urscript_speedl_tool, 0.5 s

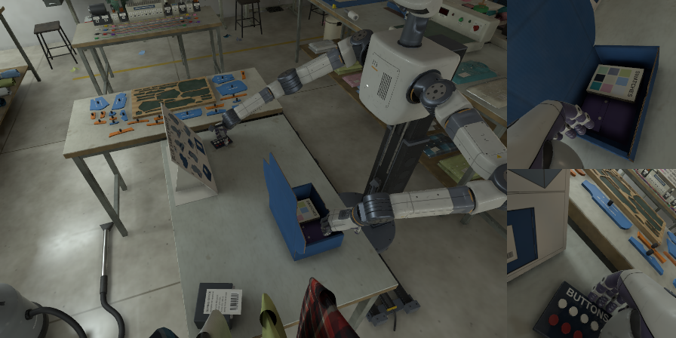R -203 1005 1223, 0 100 0, -55 0 84, 64, tips 15 6 125, 21 85 125, 4 86 125, -13 86 121, -27 82 109. L 268 857 561, 23 97 9, 90 -17 -40, 77, tips 15 -1 125, 21 -93 125, 4 -93 125, -12 -94 122, -28 -95 107. Base. Camera 1799, -3 71 70, 100 4 0

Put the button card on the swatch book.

speedl(in_tool([-0.001, -0.003, -0.113, 0.00, 0.00, -0.01]), a=5) # right
rq_move(124) # right
set_thumb([0.000, 0.000, 0.000]) # right
set_index([0.000, 0.000, 0.000]) # right
set_middle([0.000, 0.000, 0.000]) # right
set_ring([0.000, 0.000, 0.000]) # right
set_little([0.000, 0.000, 0.000]) # right
speedl(in_tool([-0.006, -0.008, -0.009, 0.17, -0.08, -0.22]), a=5) # left
rq_move(46) # left
set_thumb([0.000, 0.000, 0.000]) # left
set_index([0.000, 0.000, 0.000]) # left
set_middle([0.000, 0.000, 0.000]) # left
set_ring([0.000, 0.000, 0.000]) # left
set_little([0.000, 0.000, 0.000]) # left
set_base([0.000, 0.000, 0.000])
